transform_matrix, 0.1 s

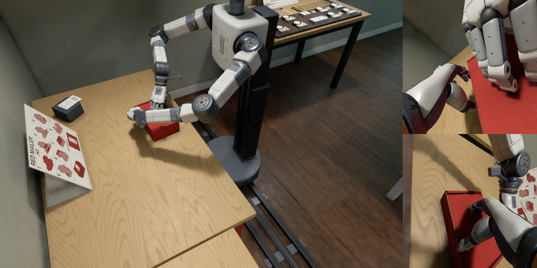R 470 21 93, -2 -5 -100, 56 82 -5, 96, tips 14 -12 123, 25 93 127, 3 108 124, -12 107 122, -27 103 103. L 609 12 55, 5 -30 -95, -13 94 -30, 62, tips 15 -9 124, 24 -86 125, 6 -85 125, -10 -41 66, -21 -39 59. Base. Camera 699 1155 1041, -26 -66 -71, -92 38 -1
right matrix: -0.825 0.564 -0.024 0.470 0.565 0.824 -0.050 0.021 -0.009 -0.054 -0.998 0.093; gripper: 0.096; thumb: 0.014 -0.012 0.123; index: 0.025 0.093 0.127; middle: 0.003 0.108 0.124; ring: -0.012 0.107 0.122; little: -0.027 0.103 0.103
left matrix: -0.990 -0.130 0.045 0.609 -0.138 0.944 -0.300 0.012 -0.004 -0.303 -0.953 0.055; gripper: 0.062; thumb: 0.015 -0.009 0.124; index: 0.024 -0.086 0.125; middle: 0.006 -0.085 0.125; ring: -0.010 -0.041 0.066; little: -0.021 -0.039 0.059
base: 0.000 0.000 0.000

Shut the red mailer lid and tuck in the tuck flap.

right matrix: -0.828 0.559 -0.038 0.468 0.560 0.826 -0.063 0.020 -0.004 -0.073 -0.997 0.088; thumb: 0.015 -0.012 0.123; index: 0.023 0.095 0.127; middle: 0.004 0.106 0.125; little: -0.028 0.105 0.102
left matrix: -0.990 -0.130 0.045 0.610 -0.138 0.944 -0.300 0.012 -0.003 -0.304 -0.953 0.054; thumb: 0.015 -0.008 0.124; index: 0.024 -0.085 0.125; ring: -0.010 -0.041 0.065; little: -0.021 -0.039 0.060
